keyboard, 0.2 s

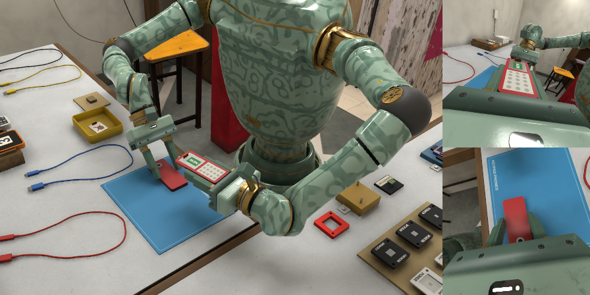R -109 693 831, 41 77 -49, -78 1 -63, 47. L -29 606 731, -78 0 63, 63 -2 78, 48. Base. Camera 717, 2 60 80, 100 -3 0

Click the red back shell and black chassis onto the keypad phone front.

R> a1 r4 x10 L> x10
